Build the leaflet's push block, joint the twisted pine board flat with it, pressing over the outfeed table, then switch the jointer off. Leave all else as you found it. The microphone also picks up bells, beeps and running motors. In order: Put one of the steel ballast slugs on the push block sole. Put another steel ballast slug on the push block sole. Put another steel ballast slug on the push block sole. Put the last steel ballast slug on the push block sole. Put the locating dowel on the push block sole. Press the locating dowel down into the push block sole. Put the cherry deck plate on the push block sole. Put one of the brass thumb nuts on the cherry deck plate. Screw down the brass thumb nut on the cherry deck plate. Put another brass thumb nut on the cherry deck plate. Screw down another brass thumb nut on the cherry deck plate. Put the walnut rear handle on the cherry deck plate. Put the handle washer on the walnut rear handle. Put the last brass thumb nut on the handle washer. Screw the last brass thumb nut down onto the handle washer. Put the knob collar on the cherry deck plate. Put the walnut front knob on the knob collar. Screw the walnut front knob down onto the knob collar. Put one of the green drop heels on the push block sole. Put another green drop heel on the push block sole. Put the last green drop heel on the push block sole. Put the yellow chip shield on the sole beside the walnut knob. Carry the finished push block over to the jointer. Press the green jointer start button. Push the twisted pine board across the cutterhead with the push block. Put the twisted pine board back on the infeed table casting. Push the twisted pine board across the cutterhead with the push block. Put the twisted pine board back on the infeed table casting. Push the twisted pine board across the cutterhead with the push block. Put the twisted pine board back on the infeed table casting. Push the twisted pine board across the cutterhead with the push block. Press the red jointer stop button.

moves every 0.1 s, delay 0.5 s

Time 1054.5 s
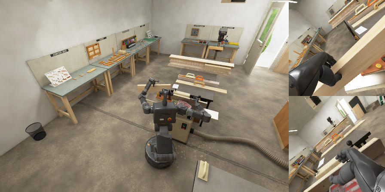C536 R684814661447519583584500554057t515511625i521583625m504583625r487584622l473585609e684791532 L536790717504599513473513405023t514471624i517432625m504433624r487434620l472433609e486802653

B491476488
B489470486
Lt504454474i495524490m500510496l501502500 B487465483
Lt508453474i493519493m500509497l502506499 B485460481
Lt512451474i494516494 B483456478
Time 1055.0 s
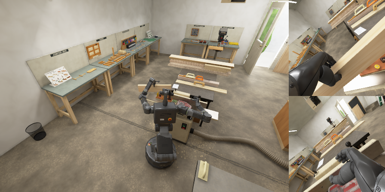C536 R688813659448520583585499553057t515511625i521583625m504583625r487584622l473585609e686791530 L540790717504599513472513405023t513471624i516432624m504433624r487434620l471434609e489802653

Li496518493m500508497l501507499 B482452477
Lt512452474i497521491 B480448475
Li497525489m501509496 B479444473
Lt508454474i497528488m501510496l501500500 B477441471
Ll501498501 B477439471
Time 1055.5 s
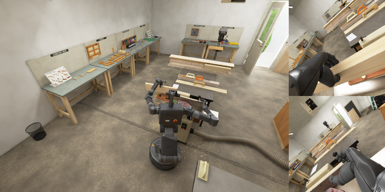C536 R712814644453519586588499548057t515511625i521583625m504583625r487584622l473585609e700791517 L568790711505599513466514407023t507473623i524437624m504434624r487432621l471429609e511802651

B476437470
B476437470
Li504529488r501507498l500501500 B475437469
B476437469
B476438470
